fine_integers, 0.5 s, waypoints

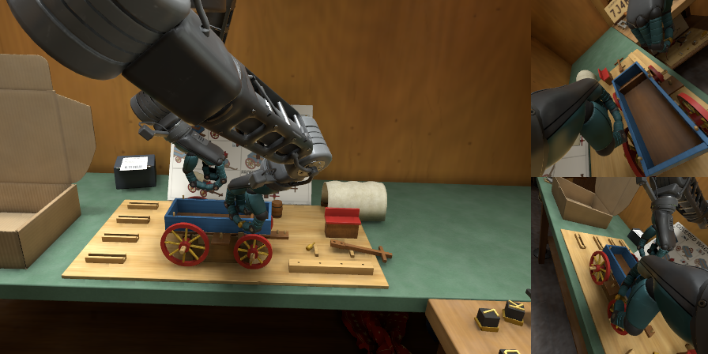R 196 -170 952, -8 3 -100, -80 60 8, 1, tips 17 34 106, 19 57 108, 7 45 65, -10 42 58. L 73 -36 956, -2 8 -100, -98 -22 0, 0, tips 17 -40 106, 20 -51 107, 7 -44 68, -10 -42 60. Base. Camera 372 -778 1308, -20 91 -37, 97 23 3
19575,-17030,95177,13815,-27504,-958,149,1740,3412,10641,1900,5669,10760,679,4452,6508,-1013,4168,5812,7252,-3550,95588,-24165,19311,967,0,1719,-3956,10594,1956,-5121,10740,677,-4426,6781,-1009,-4158,6038,0,0,0

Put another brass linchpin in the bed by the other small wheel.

19845,-16703,95213,8483,-27653,-94,0,1839,3822,10523,1953,5347,10573,680,4456,6468,-1015,4165,5822,7245,-3549,95578,-24167,19314,964,47,1742,-4118,10506,1941,-4941,10616,679,-4434,6722,-1009,-4153,5977,-4,-1,0
